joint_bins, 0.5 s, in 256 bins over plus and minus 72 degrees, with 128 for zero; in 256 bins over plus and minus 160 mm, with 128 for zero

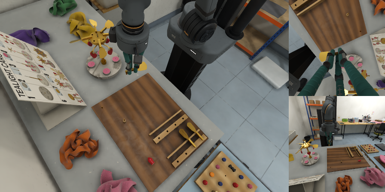R joints -34 49 7 118 -17 64 45, 465 19 192, 1 1 -100, 97 22 1, 15. Torso joints 714. Base. Camera 708 310 700, -35 -29 -89, -75 66 8

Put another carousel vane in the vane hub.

151 137 130 107 120 152 150 17 128 128 128 128
